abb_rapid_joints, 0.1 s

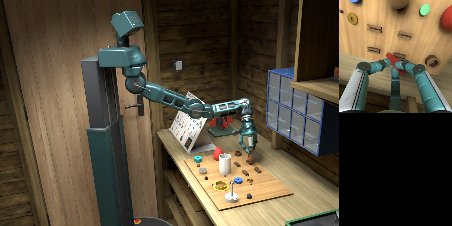R joints -18 55 42 -46 -98 -89, 648 89 887, 8 -9 -99, -20 97 -10, 8, tips 0 -21 152, 7 4 152, -7 4 152. Torso joints 640. Base. Camera 659 -1450 1627, -26 91 -32, 97 25 -5
MoveAbsJ [-18.3,55.3,42.3,-46.2,-97.5,-88.6], vmax, fine, tool0;
g_MoveTo 8.3;
Set_thumb [0.0,-20.9,152.5];
Set_index [7.2,4.1,151.5];
Set_middle [-7.1,4.1,151.6];
Set_torso [640.4];
Set_base [0.0,0.0,0.0];

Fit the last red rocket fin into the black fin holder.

MoveAbsJ [-14.2,61.9,30.9,-39.8,-104.5,-68.3], vmax, fine, tool0;
g_MoveTo 4.7;
Set_thumb [0.0,-21.1,152.5];
Set_index [-4.1,-2.4,144.0];
Set_middle [4.7,-2.8,143.9];
